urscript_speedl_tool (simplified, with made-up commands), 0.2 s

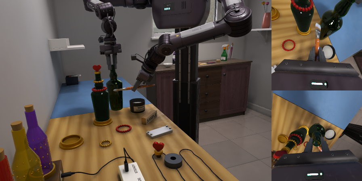R -134 162 1061, 0 100 1, 69 -1 73, 26. L -21 264 985, -54 80 27, 19 -20 96, 10. Base. Camera 429, -2 27 96, 100 6 0

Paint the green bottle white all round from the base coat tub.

right: speedl(in_tool([0.000, 0.000, 0.000, 0.00, 0.00, 0.00]), a=5)
right: rq_move(255)
left: speedl(in_tool([0.048, 0.012, -0.065, 0.00, 0.00, 0.00]), a=5)
left: rq_move(255)
set_base([0.000, 0.000, 0.00])
